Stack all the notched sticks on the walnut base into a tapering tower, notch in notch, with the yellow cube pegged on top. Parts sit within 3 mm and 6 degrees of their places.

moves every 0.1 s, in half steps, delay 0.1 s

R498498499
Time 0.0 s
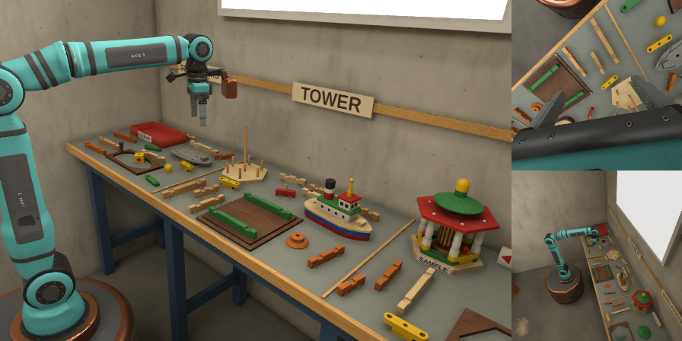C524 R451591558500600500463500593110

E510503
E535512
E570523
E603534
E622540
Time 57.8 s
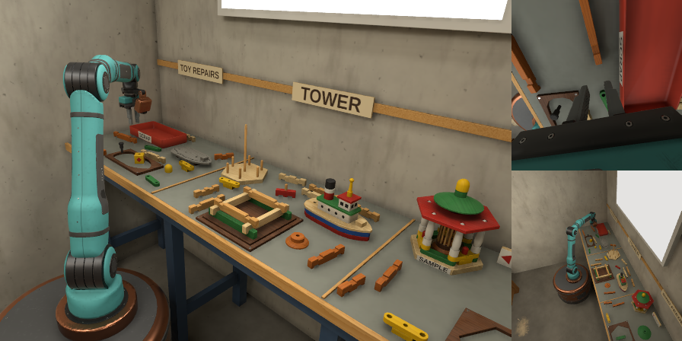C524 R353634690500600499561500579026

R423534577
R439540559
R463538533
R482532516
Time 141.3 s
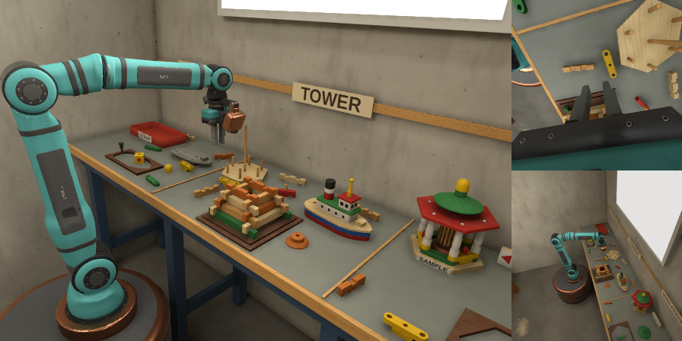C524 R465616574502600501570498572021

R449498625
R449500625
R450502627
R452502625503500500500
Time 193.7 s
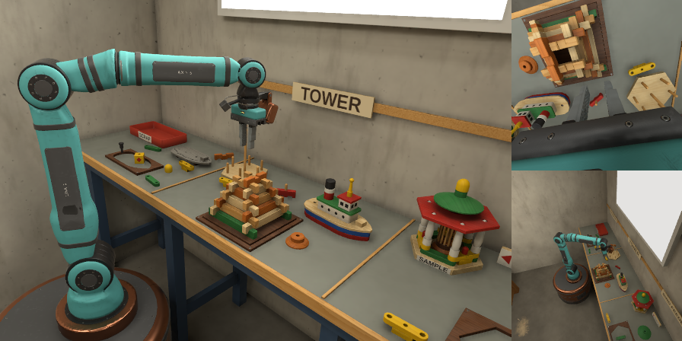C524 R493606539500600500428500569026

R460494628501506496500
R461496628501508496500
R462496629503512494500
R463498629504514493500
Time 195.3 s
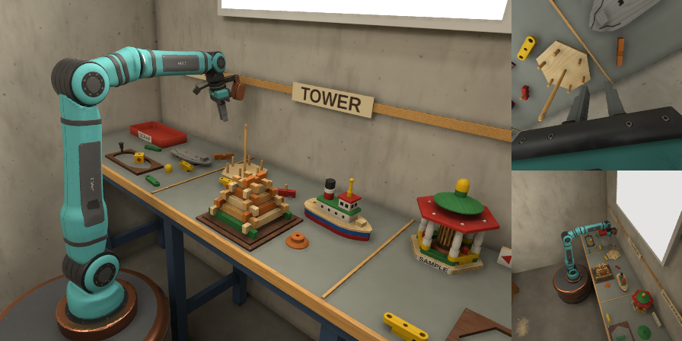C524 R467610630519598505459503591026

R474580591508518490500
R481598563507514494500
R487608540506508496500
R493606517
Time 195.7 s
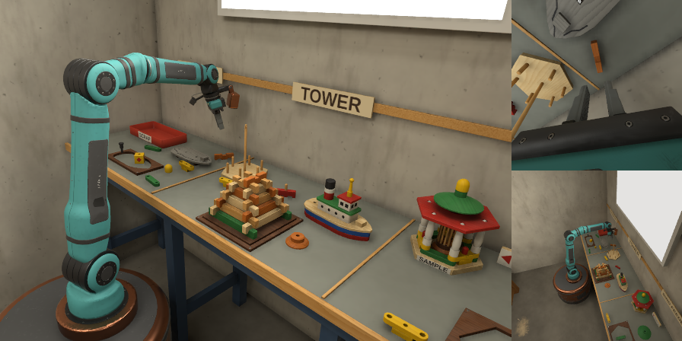C524 R462626648526596507471501596026

R496598505
R498572499
R499548498
R499522498
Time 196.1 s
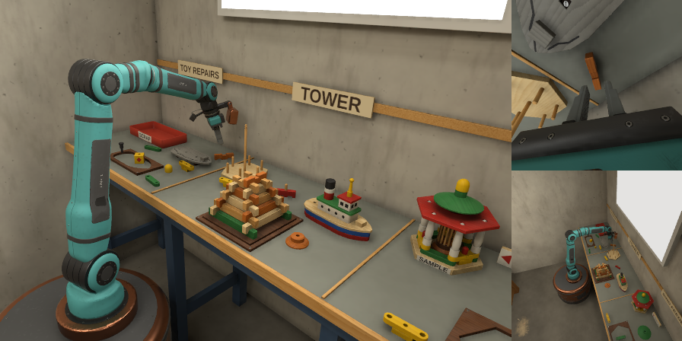C524 R462643650527596507472500596026

hold
hold
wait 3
R501496496
R502496494
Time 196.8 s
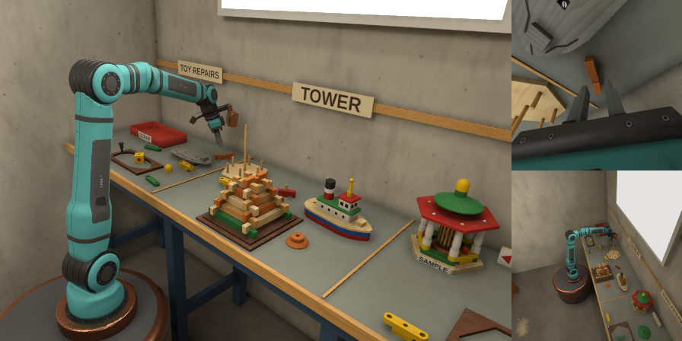C524 R462645650526596507472500596026

hold
hold
hold
R505512497497502512500
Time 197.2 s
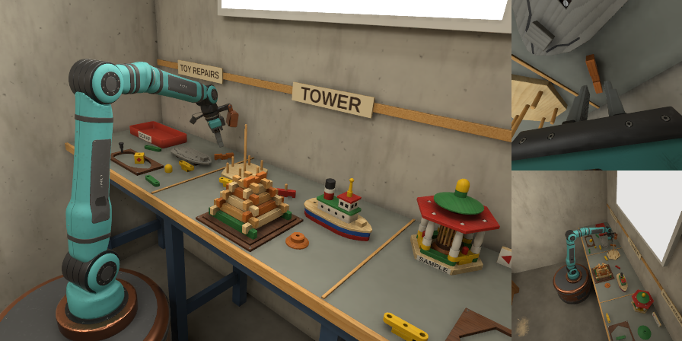C524 R462645649526596508472500596026

R512528495496502522500
R516542496
R513544498497500510500
R506540500
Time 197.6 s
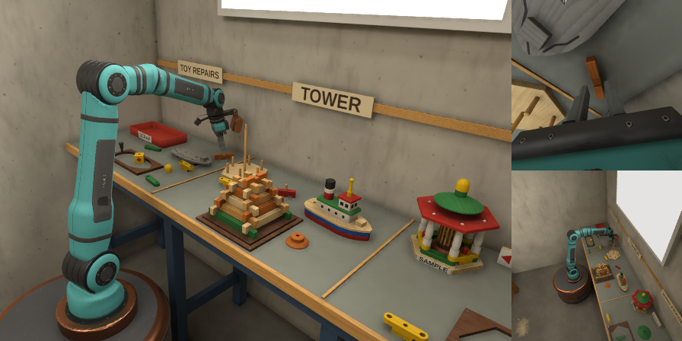C524 R464650649517598505473499596026

R504536499
R504526499
R502518499
hold
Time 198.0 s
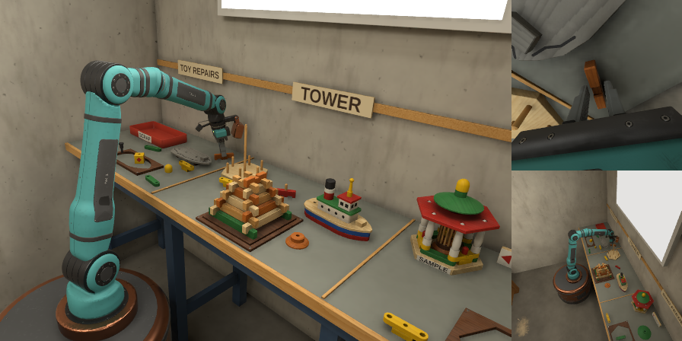C524 R465656650517598505473500596026

hold
hold
R499498498502500501474
hold
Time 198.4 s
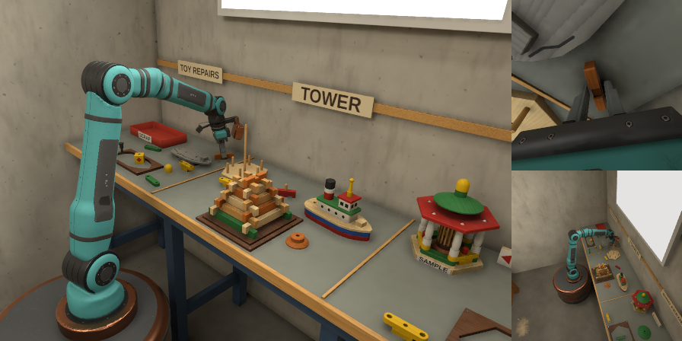C524 R466658650517598505473500596026

hold
hold
R499490498
R497480497
R493456496
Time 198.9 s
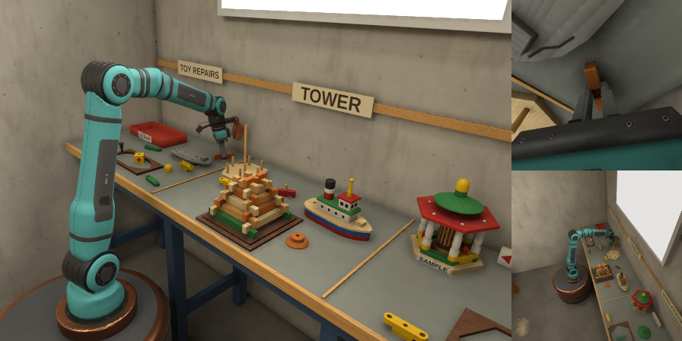C524 R465658650517598505473500596015

R487430494
R484410491
R484402489
R486414477500496500500
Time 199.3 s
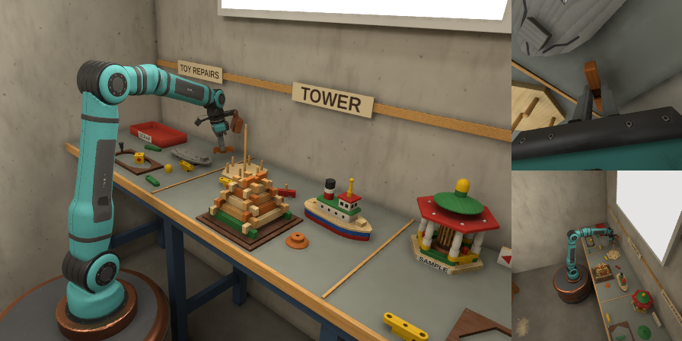C524 R464648649517598505473499596015

R489426459499492502500
R491438431499486502500
R493442406499482502500
R496444385498478499500
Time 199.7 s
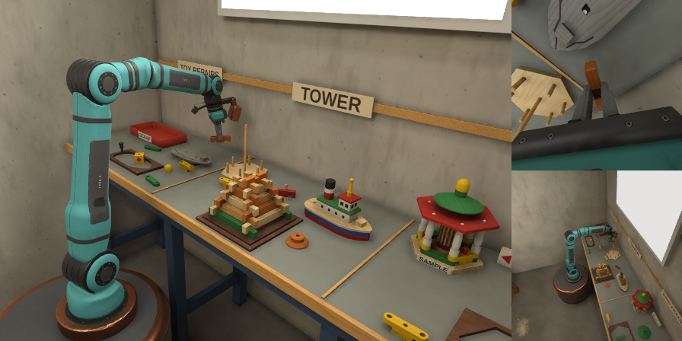C524 R462634643516599506469499595015

R496446375498476499500
R500450373500476500500
R505454373500478500500
R509458370500478500500
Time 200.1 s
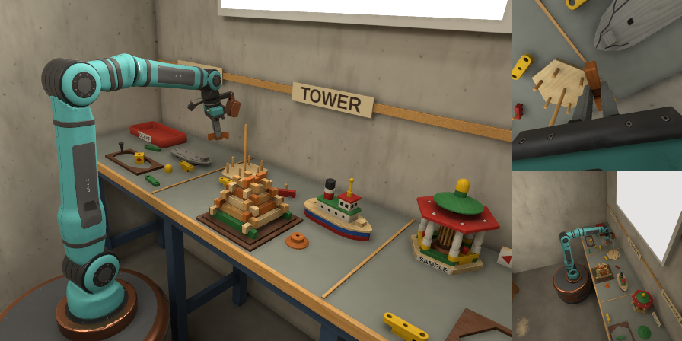C524 R461625622515599508455500590015

R512462368498478499500
R515468367498478499500
R518474367498480499500
R523480368500480500500
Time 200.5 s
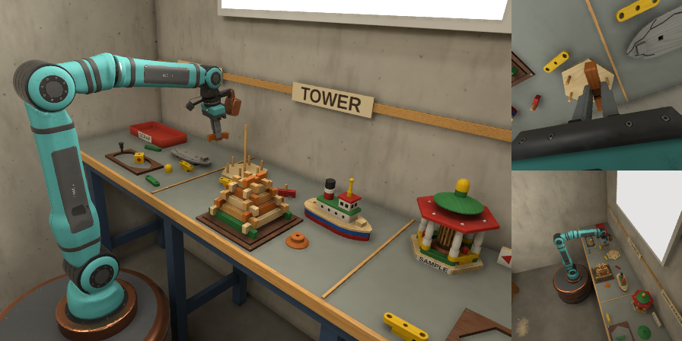C524 R463618599514599510444500583015

R528482367500482500500
R532484368500484500500
R536486369498486499500
R541488371498488499500
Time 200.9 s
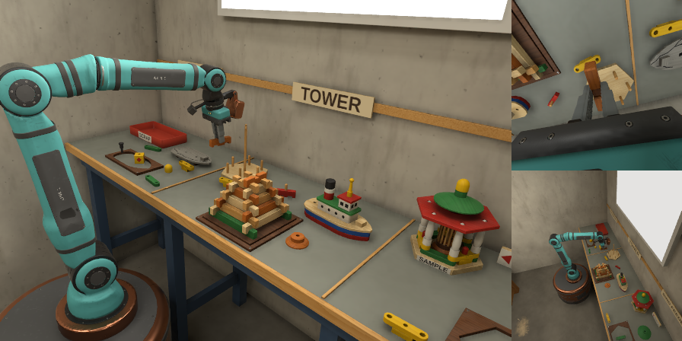C524 R468615576512598512434499575015

R544490372499490499500
R549492373499492499500
R551494374
R557496376
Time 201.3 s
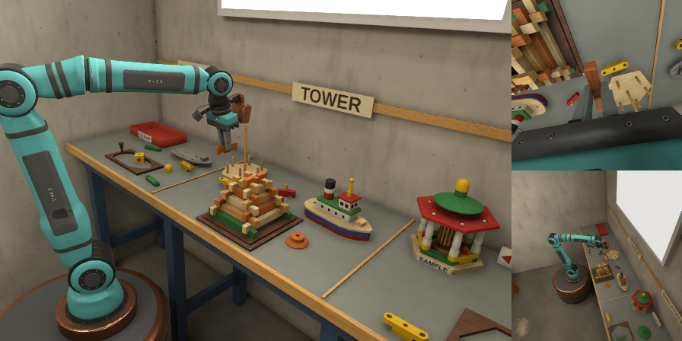C524 R474614556512598513430499571015

R559496378
R561498385
R556498395
R546502416
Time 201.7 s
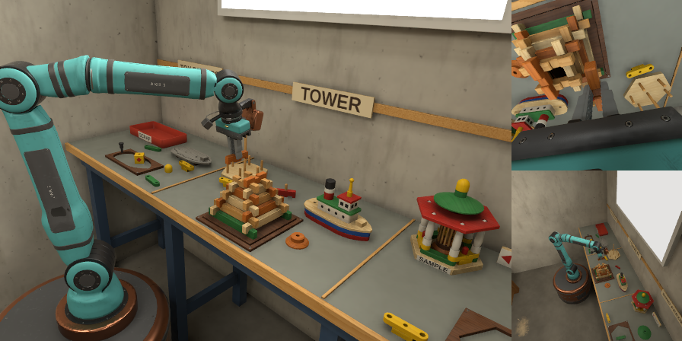C524 R486613532512598513428499570015

R533508442
R519510468
hold
R501500496
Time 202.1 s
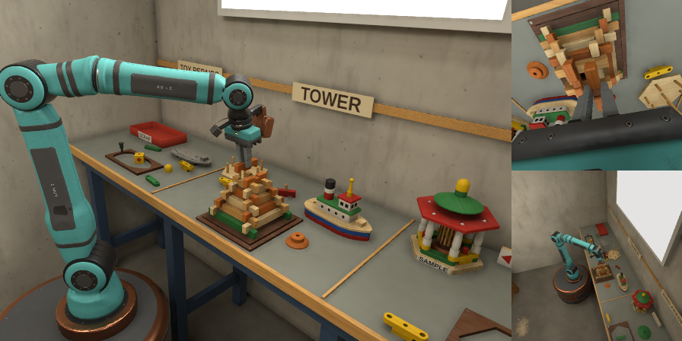C524 R493615520512598513429500570015

hold
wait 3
R497500503
hold
hold
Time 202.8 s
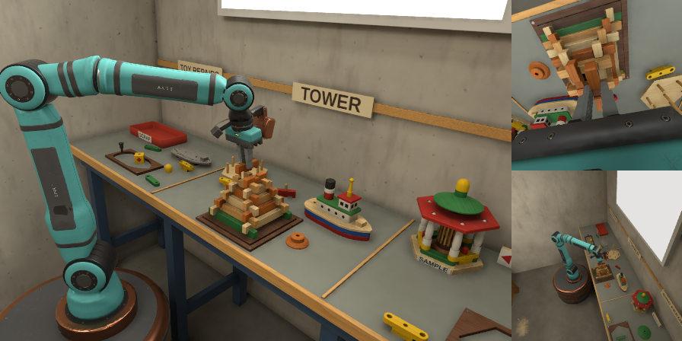C524 R493615519512598512429500570015

hold
R500510500
R501522499500498500500
R501530499
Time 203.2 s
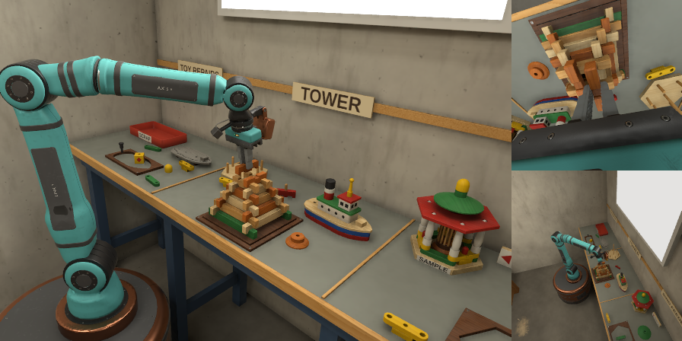C524 R493615519512598512429500570015

R499528499
R497522500
R497518500
R500514500
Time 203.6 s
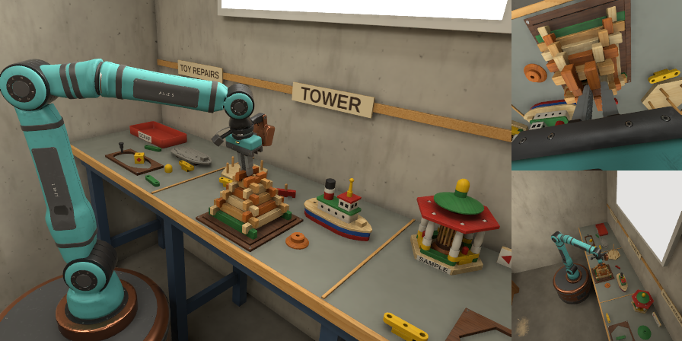C524 R493621519512598513428500569015

R500508500500500500510
R497504500500500500508
R497500500
hold
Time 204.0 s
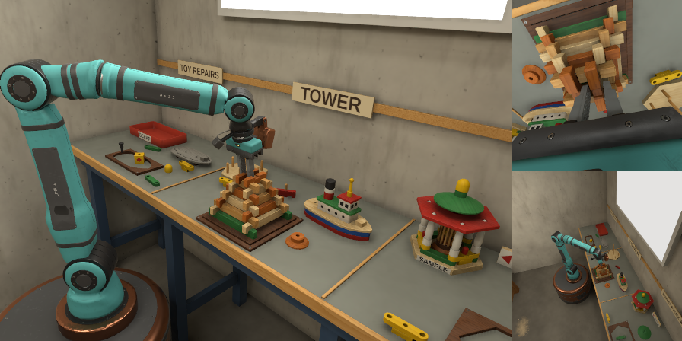C524 R493623519512598513428500569023

R499496499
R496486499
R496474499
R500458503501504501500
R507450510500508503503
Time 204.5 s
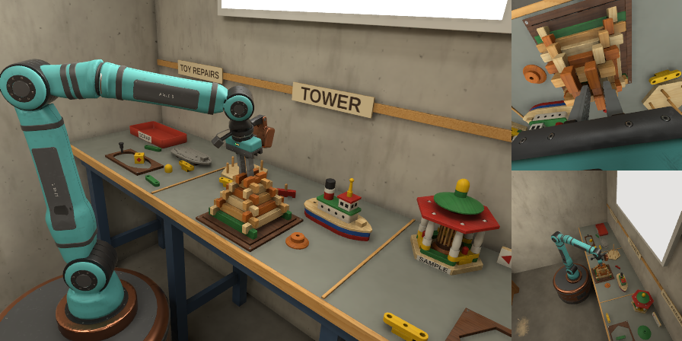C524 R493621519512598513428500569023

R521450524500518506500
R534456542499528507500
R547466555497538509500
R555476565498542509500
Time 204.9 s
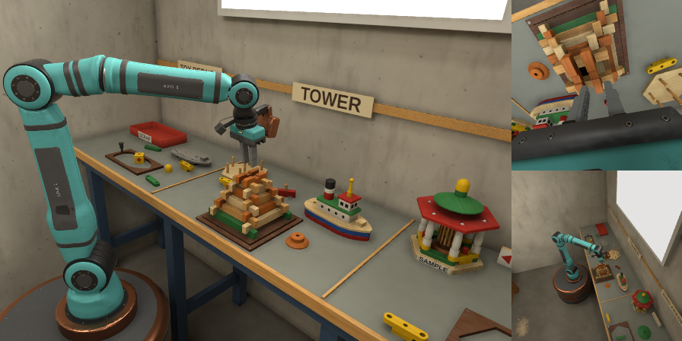C524 R495614522511599512433498574026

R557484568498544509500
R557490570499544509500
R557492571498546508500
R557496571498546508500
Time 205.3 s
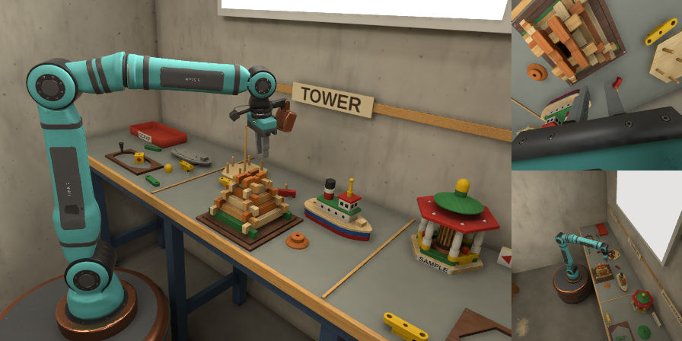C524 R507610534507599508457496590026

R559500570497546507500
R558506570498544508500
R556514570496544507500
R556526567495544505500
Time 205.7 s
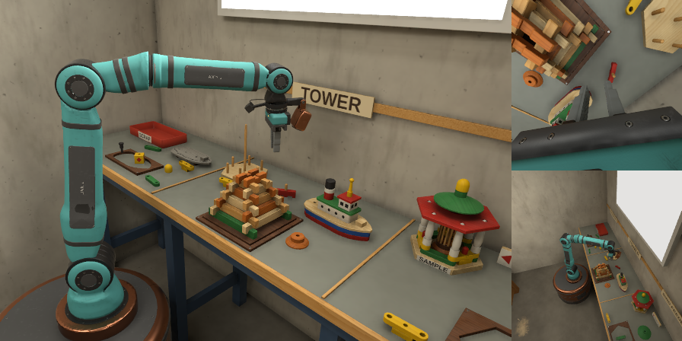C524 R516610545504600505481496598026

R549550562496540506500
R543572553496536504500
R530598539498526502500
R521612526498518500500
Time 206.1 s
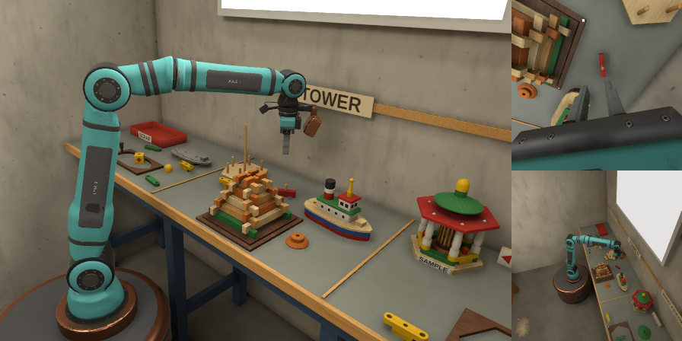C524 R527618558500600501510499599026

R510614513
R503602508500504500500
R498576502
R496548501
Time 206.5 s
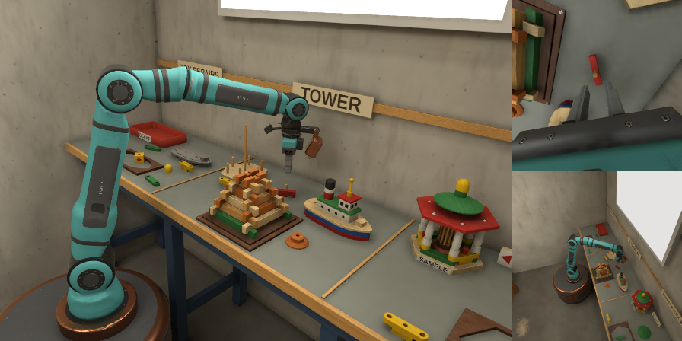C524 R530636562500600500518500598026

R498522498
hold
hold
hold
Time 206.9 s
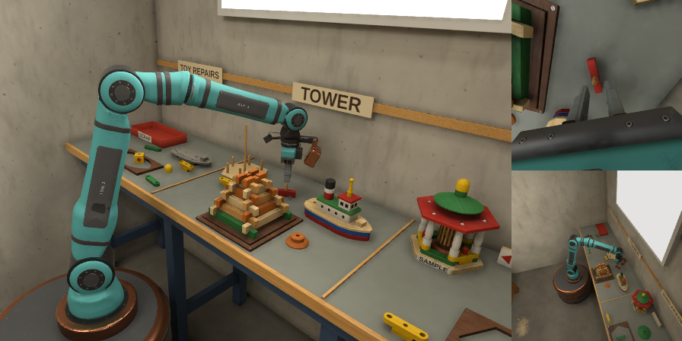C524 R530645562500600500519500598026

R496512499
R493528497
R493542495
R495546497
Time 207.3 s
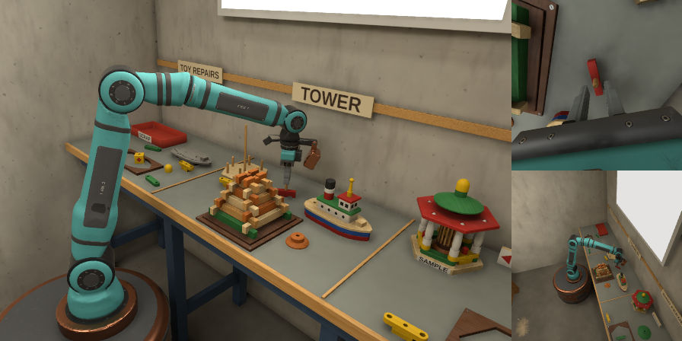C524 R529648562500600500519500598026

R498542498
R498536500
R498526500
R498516500
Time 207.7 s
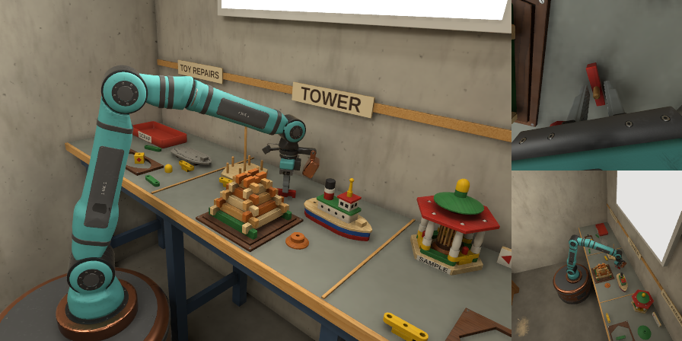C524 R529656562500600500519500598026

R498508500
R498502498
hold
R498498498500500500474
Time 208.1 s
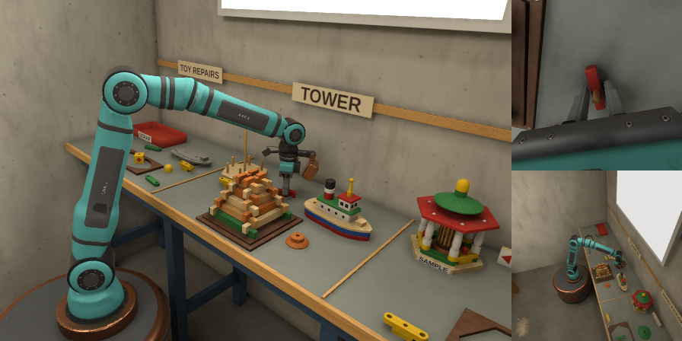C524 R529658562500600500519500598026

hold
hold
hold
R498496500
R498486500
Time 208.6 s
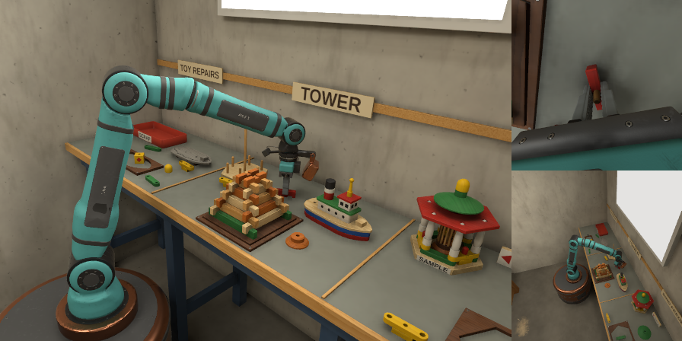C524 R529658562500600500519500598015

R498472498
R494446491500502500500
R486422482500506500500
R475400466500512500500
